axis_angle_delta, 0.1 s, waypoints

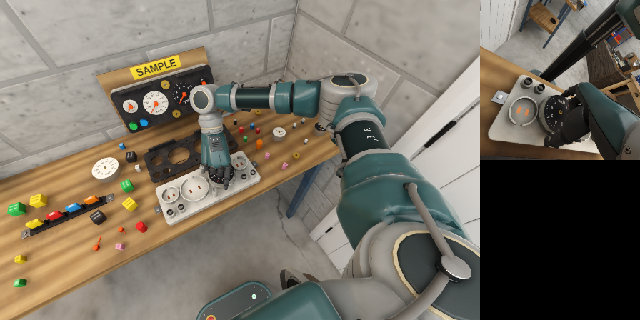R 454 -130 43, 4 7 -100, -98 18 -2, 62, tips 16 -4 125, 16 102 125, 6 44 67, -10 40 58, -22 40 53. Base. Camera 119 -34 599, 51 -24 -82, -43 -90 0

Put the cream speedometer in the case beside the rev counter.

position: -0.1 0.0 0.0; rotation: 0.04 -0.98 -0.21 0.6; gripper: 6.4; thumb: 0.0 -0.2 0.0; index: -0.1 -0.1 0.1; middle: 0.0 -0.1 0.6; ring: 0.0 0.0 0.4; little: 0.1 -0.1 0.4
base: 0.0 0.1 0.0
